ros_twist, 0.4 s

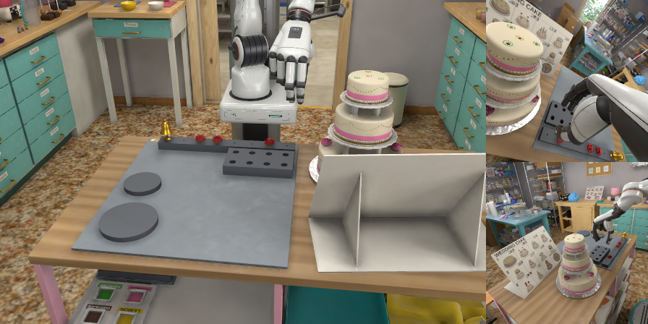R 528 188 217, 0 0 -100, 98 -19 -1, 49, tips 21 29 177, 34 99 178, 9 99 178, -14 57 94, -30 55 85. Base. Camera 1763 181 694, -86 -11 -50, -12 99 -2

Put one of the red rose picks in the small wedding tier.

twist: {linear: {x: -0.067, y: -0.147, z: -0.171}, angular: {x: 0.00, y: -0.01, z: 0.16}}
gripper: {position: 0.042}
thumb: {thumb_x: 0.000, thumb_y: 0.000, thumb_z: 0.000}
index: {index_x: 0.000, index_y: 0.001, index_z: 0.000}
middle: {middle_x: 0.000, middle_y: 0.001, middle_z: 0.000}
ring: {ring_x: -0.002, ring_y: 0.000, ring_z: 0.002}
little: {little_x: 0.000, little_y: 0.000, little_z: 0.000}
cmd_vel: {linear: {x: 0.000, y: 0.000}, angular: {z: 0.000}}
